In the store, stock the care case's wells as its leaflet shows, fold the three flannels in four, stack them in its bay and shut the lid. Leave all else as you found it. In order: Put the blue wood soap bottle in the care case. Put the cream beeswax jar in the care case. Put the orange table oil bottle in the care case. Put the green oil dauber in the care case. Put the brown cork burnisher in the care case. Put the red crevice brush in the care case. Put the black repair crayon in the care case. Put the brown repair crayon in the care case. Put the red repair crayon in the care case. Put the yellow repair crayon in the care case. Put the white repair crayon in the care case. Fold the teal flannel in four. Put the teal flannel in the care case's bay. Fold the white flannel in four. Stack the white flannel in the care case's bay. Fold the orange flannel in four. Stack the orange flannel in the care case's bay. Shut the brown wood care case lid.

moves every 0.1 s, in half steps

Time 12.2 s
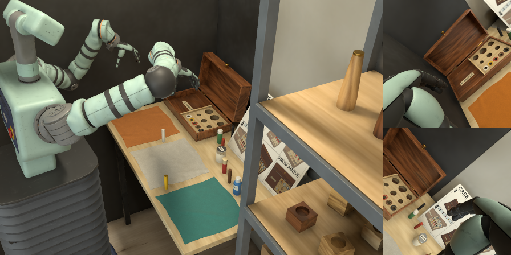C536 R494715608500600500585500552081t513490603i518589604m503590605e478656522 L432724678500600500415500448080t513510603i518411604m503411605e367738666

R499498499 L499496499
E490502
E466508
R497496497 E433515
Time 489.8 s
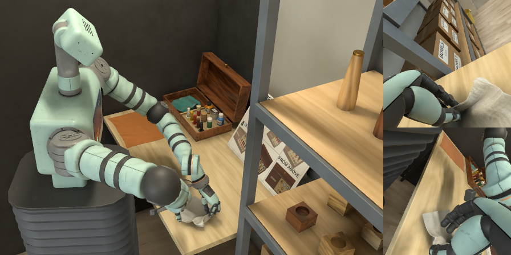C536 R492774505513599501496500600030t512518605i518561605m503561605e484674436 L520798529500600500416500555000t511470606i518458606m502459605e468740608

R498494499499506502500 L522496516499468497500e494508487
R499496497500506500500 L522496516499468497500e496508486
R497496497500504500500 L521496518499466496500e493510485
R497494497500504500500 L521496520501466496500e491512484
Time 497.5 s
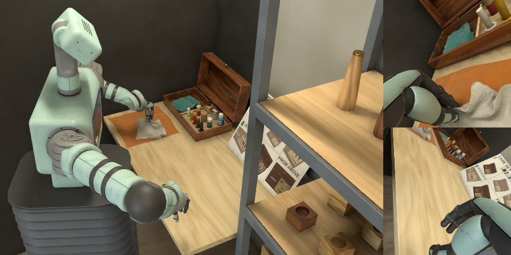C536 R493770502500600500539500592030t512518605i518561605m503561605e476678425 L452794675503599510466510406000t509469605i518459605m501457606e374725653

L483496543501512498500e492450523
L485496544502514501500e497452522
L489494545502516501500
L495494545503520499500
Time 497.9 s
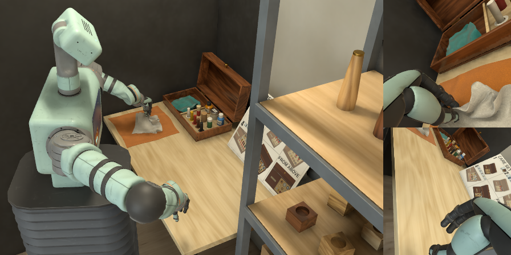C536 R493770502500600500539500592030t512518605i518561605m503561605e476678425 L450793685504599510456511411000t509469605i518459605m501457606e373715658

L502494545503526497500
L506494544503530497500
L511494542503530499500
L516492539503530499500
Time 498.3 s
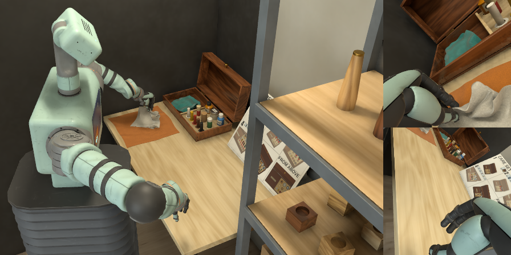C536 R492770502500600500539500592030t512518605i518561605m503561605e476678425 L452793695508599510437513423000t509469605i518459605m501457606e375708662

L524490536503530497500
L527488532504528495500
L530486529504524495500
L534486524504522495500
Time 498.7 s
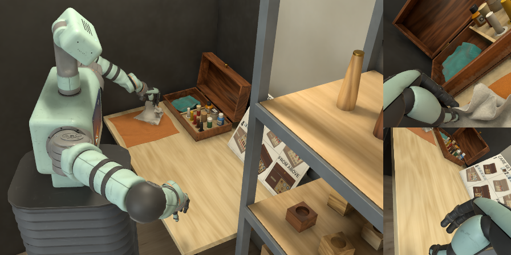C536 R493770502500600500539500592030t512518605i518561605m503561605e476678425 L459791703513599511423517438000t509469605i518459605m501457606e381704665

L538486519504518495500
L535486516503516497500
L529486514503514497500
L521488512501510496500
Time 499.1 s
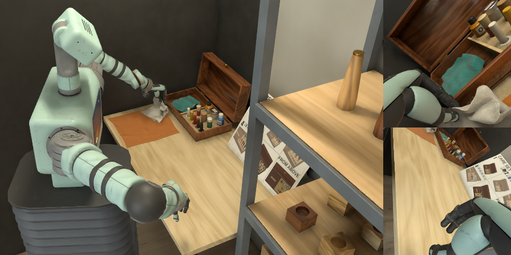C536 R493770502500600500539500592030t512518605i518561605m503561605e476678425 L466789706517598511417520448000t509469605i518459605m501457606e387704667

L515490507501506496500
L508492503
hold
hold
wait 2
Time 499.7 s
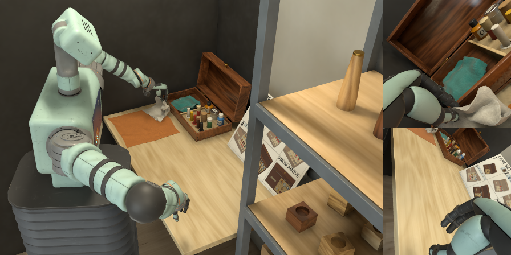C536 R493770502500600500539500592030t512518605i518561605m503561605e476678425 L468788707518598511416521450000t509469605i518459605m501457606e389704667

L503494499500496500500
L504492499500490500500
L506490502500486500500
L508488503500484500500
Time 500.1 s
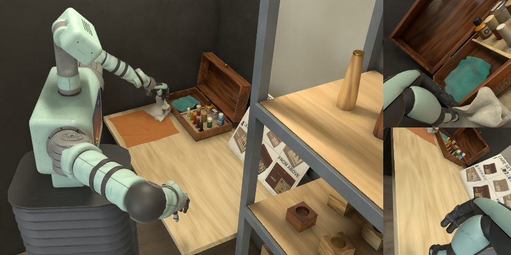C536 R493770502500600500539500592030t512518605i518561605m503561605e476678425 L469788708517598512420521444000t509469605i518459605m501457606e390704667

L508488501501482498500
L508488501503480499500e509498503
L509486503502480501500e512500502
L513488505500480500500e514504503
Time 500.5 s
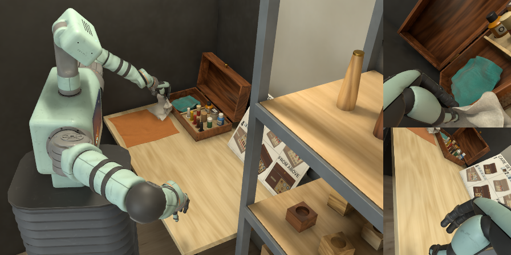C536 R493770502500600500539500592030t512518605i518561605m503561605e476678425 L471786709516598515429522433000t509469605i518459605m501457606e391704668

L513490505501480498500
L515490505503480499500
R499496497500500500500 L521488507503480499500
R499498497 L523492508503480499500
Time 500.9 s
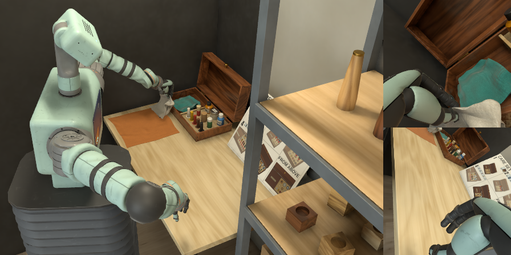C536 R492770502500600499539500592030t512518605i518561605m503561605e476678425 L475784711514597518440523423000t509469605i518459605m501457606e395707668

L524494510505482498500
L524496510505484498500
L526496511503488497500
L526496511503492499500
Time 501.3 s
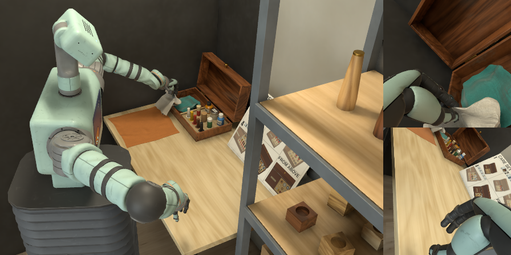C536 R493770502500600499539500592030t512518605i518561605m503561605e476678425 L481784714513597522450526417000t509469605i518459605m501457606e400713667

L527498509503494499500
L525498508503496497500
L522498510
L519498506503500499500
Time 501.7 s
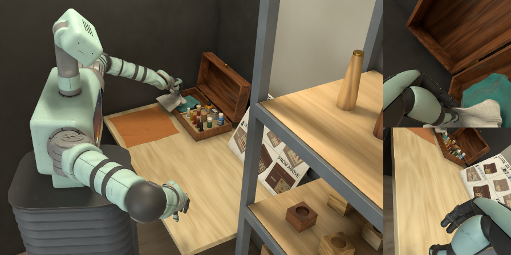C536 R493770502500600499539500592030t512518605i518561605m503561605e476678425 L487784716513596524453528416000t509469605i518459605m501457606e405718666

L515496505
L509496503503500499500
L504498499
hold
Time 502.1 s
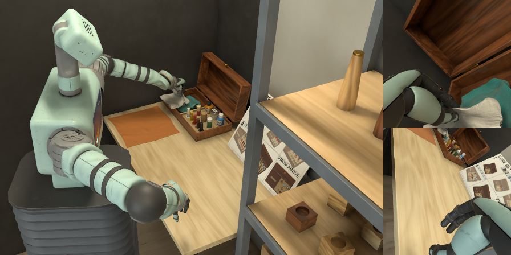C536 R493770502500600499539500592030t512518605i518561605m503561605e476678425 L490785717514596525453529416000t509469605i518459605m501457606e407719666

hold
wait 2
L504496499500502500500
L511496498500506500500
L516496495500506500500
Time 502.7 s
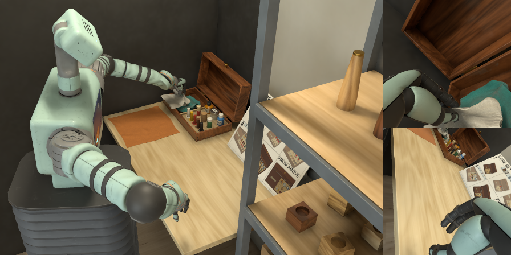C536 R493770502500600499539500592030t512518605i518561605m503561605e476678425 L491785717514596525451529417000t509469605i518459605m501457606e408719666

L519498494501508498500
L523498495501508498500
L525498496500508500500
L524498498500510500500
